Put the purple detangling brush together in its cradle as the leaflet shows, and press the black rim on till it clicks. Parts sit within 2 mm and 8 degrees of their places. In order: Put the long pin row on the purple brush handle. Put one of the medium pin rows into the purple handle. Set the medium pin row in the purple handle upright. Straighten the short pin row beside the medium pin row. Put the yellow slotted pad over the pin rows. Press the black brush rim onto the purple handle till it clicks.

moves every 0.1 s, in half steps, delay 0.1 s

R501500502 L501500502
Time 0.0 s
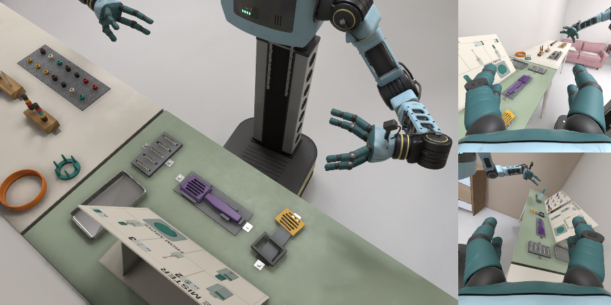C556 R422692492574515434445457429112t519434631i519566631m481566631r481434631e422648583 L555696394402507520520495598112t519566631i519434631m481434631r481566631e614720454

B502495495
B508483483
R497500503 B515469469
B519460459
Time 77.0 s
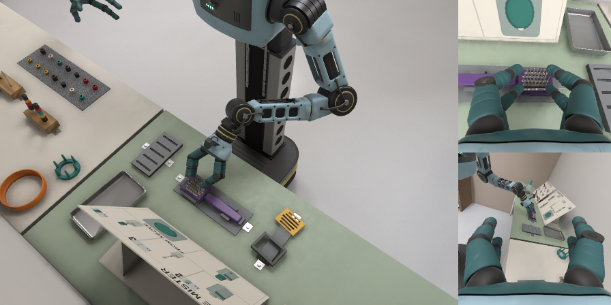C556 R394692513563515423435457438112t519434631i519566631m481566631r481434631e408648602 L470749400447560439422495563036t519526631i519474631m481474631r481526631e571729455

L492504494516500480500
L493504492517500482500
L496502495513500489500
hold
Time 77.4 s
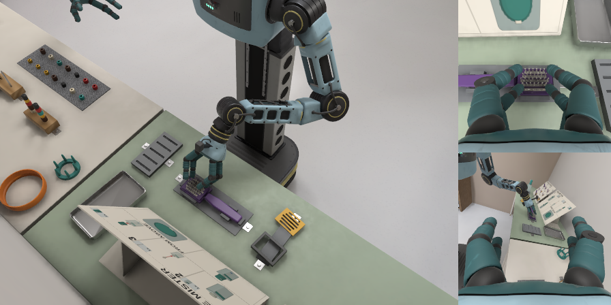C556 R394692513563515423435457438112t519434631i519566631m481566631r481434631e408648602 L469750399455570444422500563036t519526631i519474631m481474631r481526631e565729450

L503500501504500499500
hold
hold
hold
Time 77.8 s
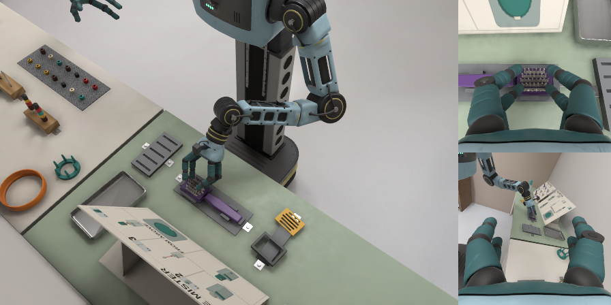C556 R394692513563515423435457438112t519434631i519566631m481566631r481434631e408648602 L468750399457573447422500563036t519526631i519474631m481474631r481526631e563729449

hold
hold
hold
Lt500504500i500496500m500496500r500504500
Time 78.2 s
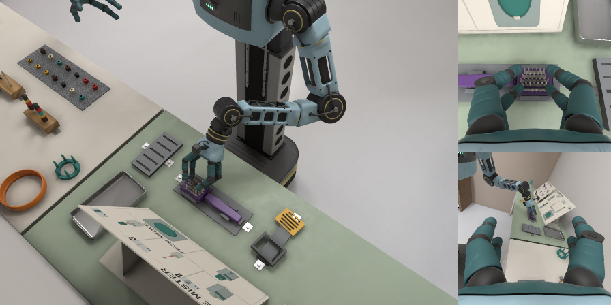C556 R394692513563515424435457438112t519434631i519566631m481566631r481434631e408648602 L468750399457573447422500563036t519526631i519474631m481474631r481526631e563729449

hold
hold
hold
L502494499
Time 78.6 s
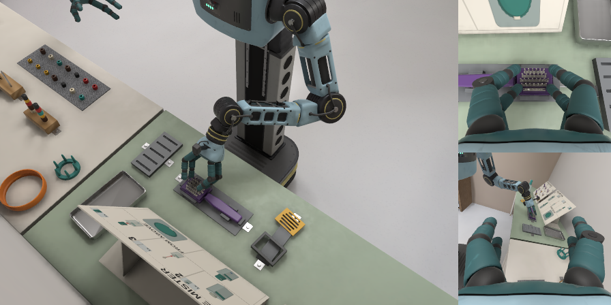C556 R394692513563515424435457438112t519434631i519566631m481566631r481434631e408648602 L468750399457573447422500563042t519529631i519471631m481471631r481529631e563729449

L501482497503500497500
L498470494508498493500
L494466489513498489500
L492468488515498489500
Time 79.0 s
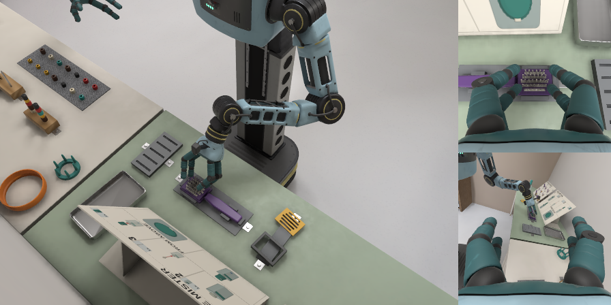C556 R394692513563515423435457438112t519434631i519566631m481566631r481434631e408648602 L468748398458574448422500563043t519530631i519470631m481470631r481530631e562729448

hold
L499490496
L502496499501500497500
hold
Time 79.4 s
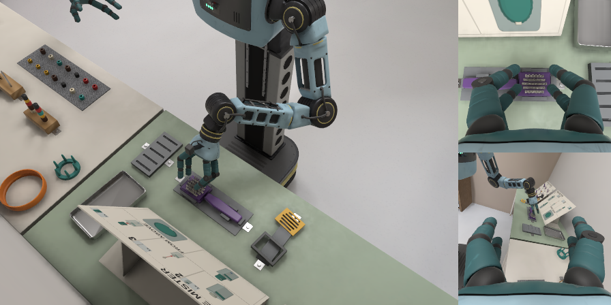C556 R394692513563515423434457438112t519434631i519566631m481566631r481434631e408648602 L467744397462580453422500562043t519530631i519470631m481470631r481530631e556728444

hold
L522502490507502496500t500503500i500497500m500497500r500503500e513490487
L546504480513504489500t500515500i500485500m500485500r500515500
L574506469516506486500t500520500i500480500m500480500r500520500
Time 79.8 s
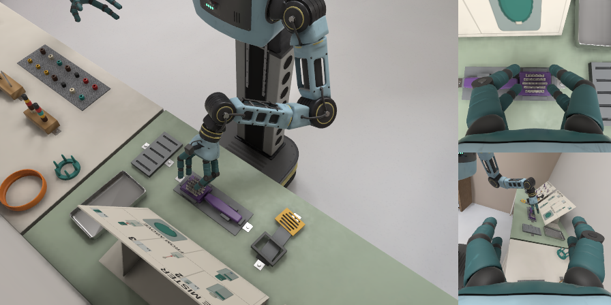C556 R394692513563515423435457438112t519434631i519566631m481566631r481434631e408648602 L468744396464581454422500562044t519530631i519470631m481470631r481530631e556728443

L592506460518506483500i500483500
L605508456518506483500
L609508455520506483500
L611508454520506483500
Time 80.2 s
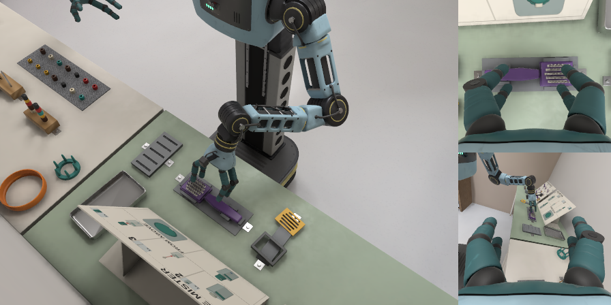C556 R394692513563515424435457438112t519434631i519566631m481566631r481434631e408648602 L482746391469588463424501565081t519549631i519452631m481452631r481548631e564724440

L612510451520506483500
L612510451518504483500e549460490
L613510453517504482500
L611510454517506482500
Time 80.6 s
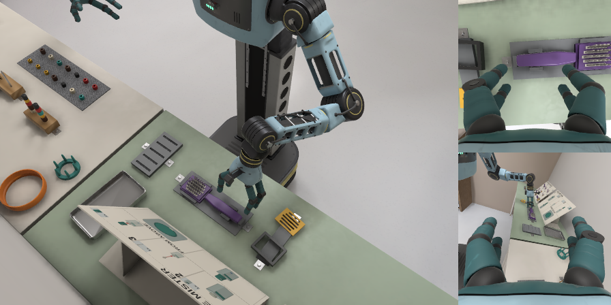C556 R394692513563515423435457438112t519434631i519566631m481566631r481434631e408648602 L501748383477594475426500568083t519550631i519451631m481450631r481550631e573718439

L607508455519506481500
L598508458520506483500
L589506463518504483500
L576506468518506483500
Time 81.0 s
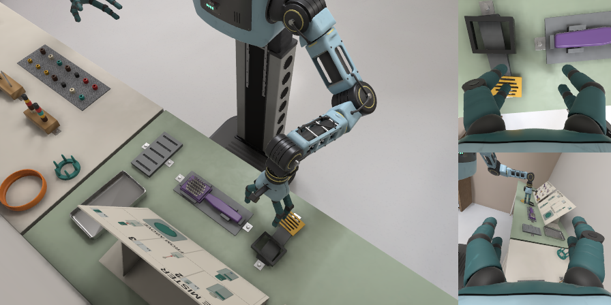C556 R394692513563515423435457438112t519434631i519566631m481566631r481434631e408648602 L519750376486598486429500570083t519550631i519451631m481450631r481550631e579712437

L564504472517506482500
L550504479517506482500
L537502483517504482500
L522502490
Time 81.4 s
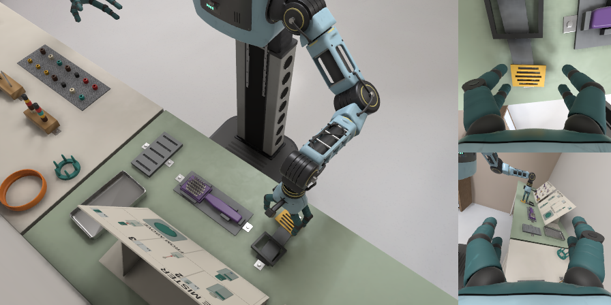C556 R394692513563515423435457438112t519434631i519566631m481566631r481434631e408648602 L531751371495600497431499573083t519550631i519451631m481450631r481550631e578708433

L511500496506502494500
hold
hold
hold
